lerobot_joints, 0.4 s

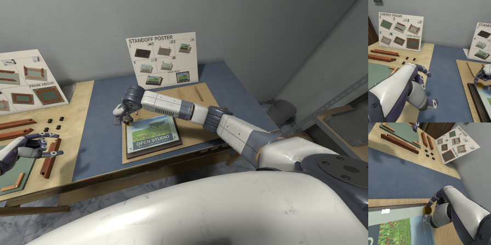R joints 54 1 -65 83 43 -68 12, 527 167 67, 0 0 -100, 55 83 0, 13, tips 16 27 125, 15 65 126, 6 45 70, -10 42 61, -21 41 56. L joints 29 111 -63 125 9 -5 136, 428 401 150, 28 -58 -77, -90 -44 0, 38, tips 11 -9 124, 21 -88 125, 5 -36 72, -9 -34 63, -20 -35 59. Torso joints 705. Base. Head -15 56. Camera 119 -19 585, 54 -14 -83, -26 -97 0
{"right_j1.pos": 54.3, "right_j2.pos": 1.2, "right_j3.pos": -65.3, "right_j4.pos": 82.9, "right_j5.pos": 42.6, "right_j6.pos": -68.2, "right_j7.pos": 12.4, "right_grip.pos": 14, "right_thumb_x.pos": 15.9, "right_thumb_y.pos": 26.5, "right_thumb_z.pos": 125.1, "right_index_x.pos": 15.5, "right_index_y.pos": 65.0, "right_index_z.pos": 125.6, "right_middle_x.pos": 6.5, "right_middle_y.pos": 44.9, "right_middle_z.pos": 69.6, "right_ring_x.pos": -10.0, "right_ring_y.pos": 42.0, "right_ring_z.pos": 61.3, "right_little_x.pos": -21.4, "right_little_y.pos": 40.9, "right_little_z.pos": 55.6, "left_j1.pos": 28.8, "left_j2.pos": 111.0, "left_j3.pos": -63.1, "left_j4.pos": 125.5, "left_j5.pos": 9.1, "left_j6.pos": -5.1, "left_j7.pos": 136.1, "left_grip.pos": 39, "left_thumb_x.pos": 11.2, "left_thumb_y.pos": -9.3, "left_thumb_z.pos": 124.0, "left_index_x.pos": 21.3, "left_index_y.pos": -88.0, "left_index_z.pos": 125.0, "left_middle_x.pos": 5.3, "left_middle_y.pos": -35.8, "left_middle_z.pos": 72.0, "left_ring_x.pos": -9.0, "left_ring_y.pos": -34.4, "left_ring_z.pos": 63.0, "left_little_x.pos": -20.3, "left_little_y.pos": -35.1, "left_little_z.pos": 58.7, "t1.pos": 705.3, "forward.pos": 0.0, "left.pos": 0.0, "turn_left.pos": 0.0, "pan.pos": -15.0, "tilt.pos": 56.1}

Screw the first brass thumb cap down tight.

{"right_j1.pos": 54.3, "right_j2.pos": 1.2, "right_j3.pos": -65.3, "right_j4.pos": 82.9, "right_j5.pos": 42.5, "right_j6.pos": -68.3, "right_j7.pos": 12.5, "right_grip.pos": 11, "right_thumb_x.pos": -0.8, "right_thumb_y.pos": 30.3, "right_thumb_z.pos": 125.0, "right_index_x.pos": 31.1, "right_index_y.pos": 61.3, "right_index_z.pos": 125.6, "right_middle_x.pos": 6.4, "right_middle_y.pos": 44.9, "right_middle_z.pos": 68.8, "right_ring_x.pos": -10.1, "right_ring_y.pos": 42.0, "right_ring_z.pos": 61.3, "right_little_x.pos": -21.1, "right_little_y.pos": 40.9, "right_little_z.pos": 55.7, "left_j1.pos": 28.9, "left_j2.pos": 111.0, "left_j3.pos": -63.2, "left_j4.pos": 125.5, "left_j5.pos": 9.1, "left_j6.pos": -5.1, "left_j7.pos": 136.1, "left_grip.pos": 39, "left_thumb_x.pos": 11.4, "left_thumb_y.pos": -9.3, "left_thumb_z.pos": 123.5, "left_index_x.pos": 21.7, "left_index_y.pos": -87.5, "left_index_z.pos": 125.4, "left_middle_x.pos": 5.4, "left_middle_y.pos": -35.6, "left_middle_z.pos": 72.4, "left_ring_x.pos": -9.1, "left_ring_y.pos": -33.9, "left_ring_z.pos": 63.8, "left_little_x.pos": -19.7, "left_little_y.pos": -35.2, "left_little_z.pos": 58.6, "t1.pos": 705.3, "forward.pos": 0.0, "left.pos": 0.2, "turn_left.pos": 0.0, "pan.pos": -15.0, "tilt.pos": 56.1}
